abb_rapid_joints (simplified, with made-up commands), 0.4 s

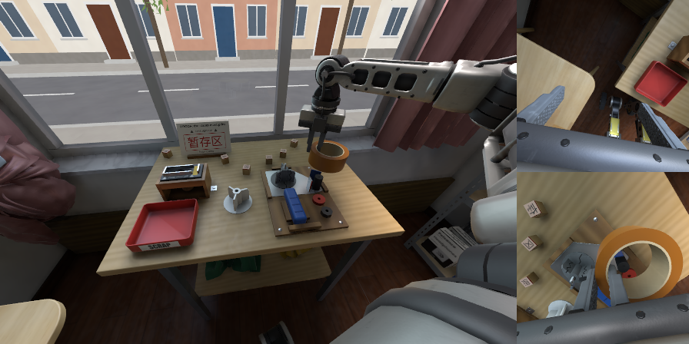R joints 115 64 -114 91 -80 89 71, 457 -383 140, 1 0 -100, -73 -68 0, 16. L joints 131 46 -119 80 117 -97 29, 480 302 272, 0 0 -100, 0 -100 0, 110. Torso joints 343. Base. Head -25 40. Camera 117 -36 426, 70 -32 -64, -42 -91 0
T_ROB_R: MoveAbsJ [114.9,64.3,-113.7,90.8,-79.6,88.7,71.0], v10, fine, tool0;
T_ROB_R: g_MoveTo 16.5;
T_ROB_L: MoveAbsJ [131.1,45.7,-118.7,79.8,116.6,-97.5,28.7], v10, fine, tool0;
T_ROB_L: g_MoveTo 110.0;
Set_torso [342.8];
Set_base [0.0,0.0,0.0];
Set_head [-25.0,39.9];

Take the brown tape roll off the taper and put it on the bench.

T_ROB_R: MoveAbsJ [114.3,75.7,-114.3,93.1,-84.5,89.1,63.0], v200, fine, tool0;
T_ROB_R: g_MoveTo 9.9;
